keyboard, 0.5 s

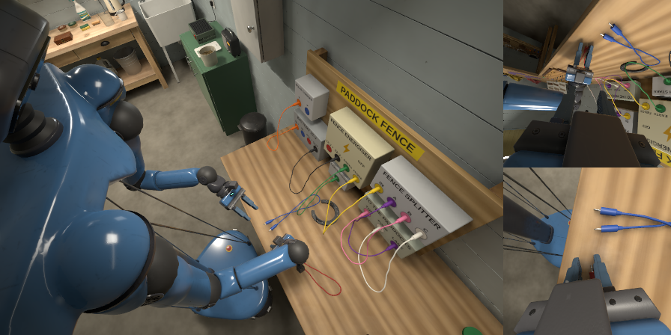R -46 1005 261, -36 87 34, 70 0 72, 25. L -130 837 345, 67 57 -47, 58 0 82, 42. Base. Camera 1024, -13 83 55, 99 15 0

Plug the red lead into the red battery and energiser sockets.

R> d10 f1 w10
